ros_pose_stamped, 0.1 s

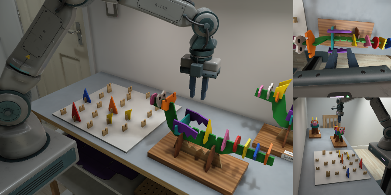R 422 -437 272, 0 0 -100, 9 -100 0, 24. Base. Camera -261 -702 653, 73 49 -48, 55 -83 -2
pose: {position: {x: 0.4215, y: -0.4365, z: 0.2716}, orientation: {x: -0.999, y: -0.048, z: 0.000, w: 0.000}}
gripper: {position: 0.0240}
base: {forward: 0.0000, left: 0.0000, turn_left: 0.000}

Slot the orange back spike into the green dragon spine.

pose: {position: {x: 0.4304, y: -0.3875, z: 0.2753}, orientation: {x: -0.992, y: -0.129, z: 0.000, w: 0.003}}
base: {forward: -0.0001, left: 0.0000, turn_left: 0.000}
